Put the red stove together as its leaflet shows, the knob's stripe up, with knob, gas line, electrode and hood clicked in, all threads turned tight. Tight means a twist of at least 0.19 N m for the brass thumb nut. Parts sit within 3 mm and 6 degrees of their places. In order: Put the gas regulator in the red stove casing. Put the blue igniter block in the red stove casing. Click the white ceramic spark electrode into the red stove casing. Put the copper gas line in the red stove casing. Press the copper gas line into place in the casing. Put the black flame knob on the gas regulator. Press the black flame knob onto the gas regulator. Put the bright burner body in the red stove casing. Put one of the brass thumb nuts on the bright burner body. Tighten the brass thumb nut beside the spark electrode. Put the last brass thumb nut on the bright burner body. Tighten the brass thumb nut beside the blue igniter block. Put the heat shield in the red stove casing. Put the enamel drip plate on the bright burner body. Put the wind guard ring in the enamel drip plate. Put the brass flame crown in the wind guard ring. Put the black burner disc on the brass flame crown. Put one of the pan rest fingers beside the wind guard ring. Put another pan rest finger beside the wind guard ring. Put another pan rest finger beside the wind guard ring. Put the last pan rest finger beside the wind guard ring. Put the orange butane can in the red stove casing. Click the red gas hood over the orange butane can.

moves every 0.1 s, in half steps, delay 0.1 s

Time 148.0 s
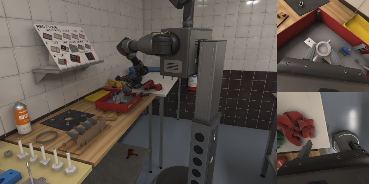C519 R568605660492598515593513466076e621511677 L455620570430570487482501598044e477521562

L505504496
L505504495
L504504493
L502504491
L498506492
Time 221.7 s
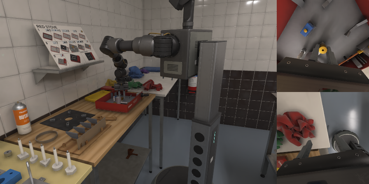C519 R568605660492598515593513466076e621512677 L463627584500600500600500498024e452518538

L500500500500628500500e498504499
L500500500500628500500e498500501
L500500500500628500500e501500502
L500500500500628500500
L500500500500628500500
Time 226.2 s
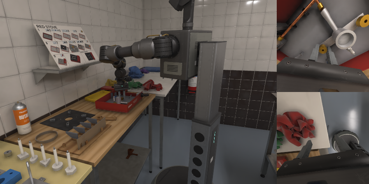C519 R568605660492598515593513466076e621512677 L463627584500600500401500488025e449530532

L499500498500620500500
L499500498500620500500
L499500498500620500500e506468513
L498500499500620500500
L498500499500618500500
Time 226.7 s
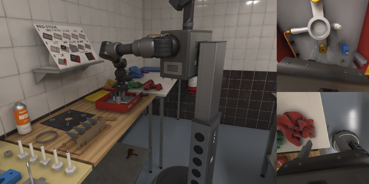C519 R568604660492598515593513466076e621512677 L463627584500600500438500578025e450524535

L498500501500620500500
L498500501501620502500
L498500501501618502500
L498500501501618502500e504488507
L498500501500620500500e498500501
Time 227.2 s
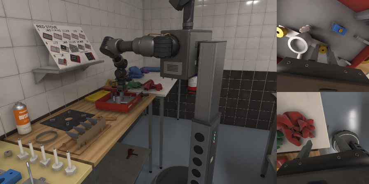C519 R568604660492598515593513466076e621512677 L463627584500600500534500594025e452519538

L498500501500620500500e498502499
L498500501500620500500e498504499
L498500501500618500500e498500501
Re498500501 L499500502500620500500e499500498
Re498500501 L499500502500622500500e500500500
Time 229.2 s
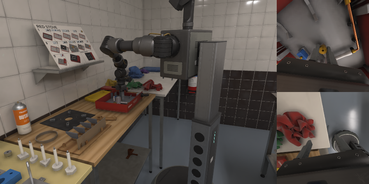C519 R568605660492598515593513466076e621512677 L463627584500600500546500411023e452518538

hold
L500500500500492500500
hold
hold
L500500500500510500500e498504499
L500500500500522500500e495512495
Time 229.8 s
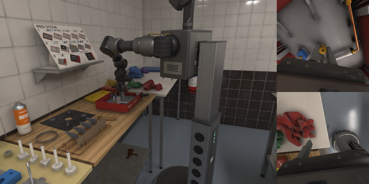C519 R568605660492598515593513466076e621512677 L463627584500600500548500412023e452518538

L500500500500530500500
L500500500500492500500e502496501
hold
hold
hold
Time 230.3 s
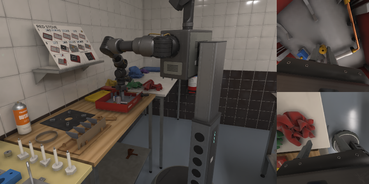C519 R568605660492598515593513466076e621512677 L463627584500600500546500411023e452519538

hold
L500500500500498500511
hold
hold
hold
L499488498
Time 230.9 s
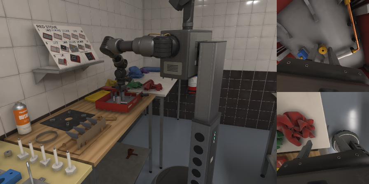C519 R568605660492598515593513466076e621512677 L463627584500600500547500412034e452519538

L499464498
L499434496
L500412492500498500500
L497400472498490501500
L491402438498480501500
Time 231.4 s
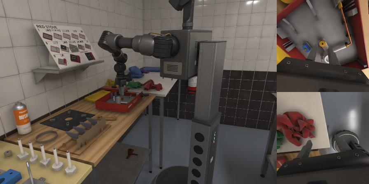C519 R568605660492598515593513466076e621512677 L463611582500600500549500413034e450507533

L485422407494470502500
L480452379488460503500
L475480362483454507500e473474424
L473498356478454510500e478486435
L474508358475460513500e483490446
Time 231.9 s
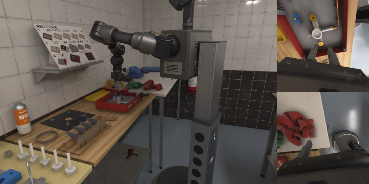C519 R568604660492598515593513466076e621512677 L458600554497599490574496433034e443496513

L474514358476468513500
L472516358482476511500
L470518359486482510500
L470522359488486509500
L473522362489488507500
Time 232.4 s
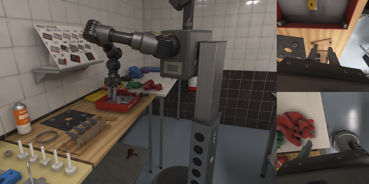C519 R568604660492598515593513466076e621512677 L451604520491596475587495450034e438499495

L474520364491488506500e491516397
L474520364491488506500e496516387
L474520366493490506500e504518385
L474522364493490506500e511522381
L473522369494490508500e519532373
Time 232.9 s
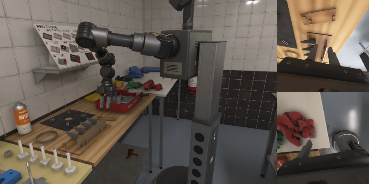C519 R568604660492598515593513466076e621512677 L444609487489594468591497459034e437503467

L474522374494492508500e529546370
L478520390495494505500
L481518406495494505500
L483518424497494505500e536532418
L488520439497496503500e529532440
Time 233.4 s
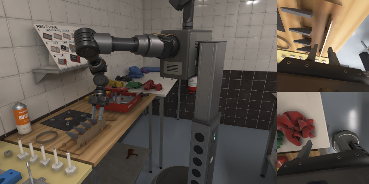C519 R568604660492598515593513466076e621512677 L439614461487593464594500465034e446512439

L491516459
L494510479
hold
hold
hold
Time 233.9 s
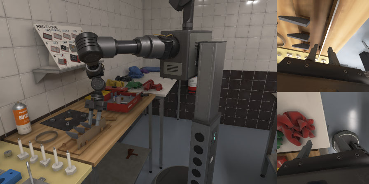C519 R568604660492598515593513466076e621513677 L438616455487592463594500466034e448515434

hold
hold
L497516497501500502491
L496532493
L495542491
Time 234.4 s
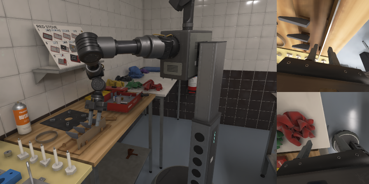C519 R568605660492598515593513466076e621513677 L437619454486592463594501466028e448517434

Re498500501 L496542493e500526500
L496538493e503530497
L500534492e505528495
L498528494e503522497
L499520496e503516497
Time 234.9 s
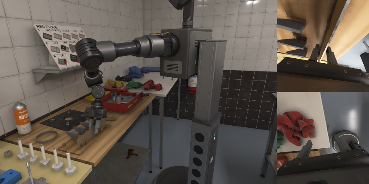C519 R568605660492598515593513466076e621513677 L436628453486592463594501466025e448523435

L499510498e503508495
L500504500
hold
hold
L500500500500500500475
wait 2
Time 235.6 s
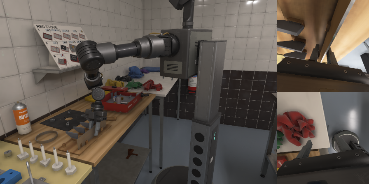C519 R568605660492598515593513466076e621513677 L436630453486592463594501466025e448524434

hold
hold
hold
L501488504
L503466510500498500500
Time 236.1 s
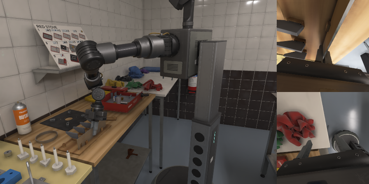C519 R568605660492598515593513466076e621513677 L436630453486592463594501465003e448524434

L505452532502492499500
L509452564504484501500
L515458595504476501500
L519460617504470501500e449474603
Re500502500 L520460627504466501500e452462621
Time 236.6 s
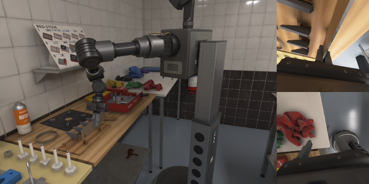C519 R568604659492598515593513466076e621513677 L439620466490593465597502477003e442519446

Re498494501 L522462629506466500500e461450631
L526464628506464498500e471454624
L526464628504462499500e480464617
L527468629504460499500e489462619
L525468632504458501500e496464615
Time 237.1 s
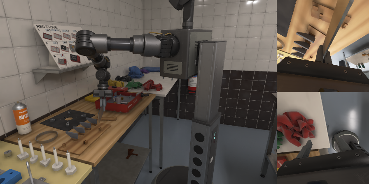C519 R568605660492598515593513466076e621512677 L445611498500594467600503508003e435509476

L527474631504454499500e501476603
L530476633504450499500e508492599
L532482632502450499500e513494600
L534488632501448498500e520490604
L536492631499450498500
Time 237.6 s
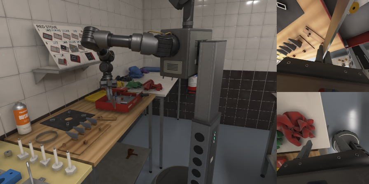C519 R568605660492598515593513466076e621512677 L452605530513595471588502547003e438505502

L536496631499452498500
L536502631499454498500
L534504632501458496500
L534506632501462496500
L534508632501462496500
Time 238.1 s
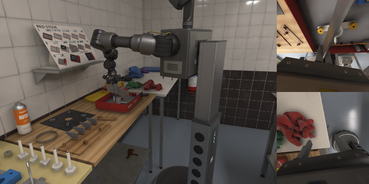C519 R568605660492598515593513466076e621512677 L460605563526594478563500577003e445511526

L532508624499466496500
L530508618499468496500
L524508605499474496500
L522512587499478496500
L516516566499484498500
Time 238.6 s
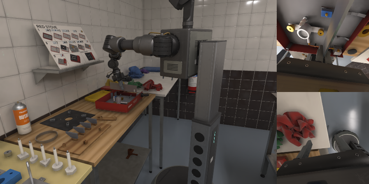C519 R568605660492598515593513466076e621512677 L468607592535592485540500591003e461518548

L510524543500490500500
L502520522500494500500
L500512508
hold
L499500498
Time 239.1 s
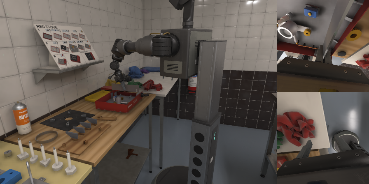C519 R568605660492598515593513466076e621512677 L470611600537592487534500594003e468523555

hold
hold
hold
L500500500501500502500
L498500501501500504500
L496500501502500506500
